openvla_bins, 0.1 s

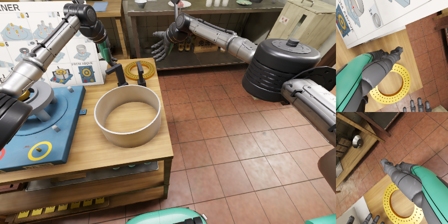R -93 -291 638, -94 16 29, 27 -13 95, 18, tips 69 87 87, 30 116 117, 5 123 124, -19 116 118, -43 99 102. L -188 -259 615, 64 -15 75, 61 -50 -62, 17, tips 69 -88 86, 30 -116 117, 5 -124 124, -19 -116 118, -43 -99 102. Base. Head -10 42. Camera 425, 3 -63 -78

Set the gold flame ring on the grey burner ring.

129 134 133 128 128 128 45 128 128 128 128 128 128 128 128 128 128 128 128 128 128 128 130 135 129 128 128 128 46 128 128 128 128 128 128 128 128 128 128 128 128 128 128 128 128 128 128 128 128
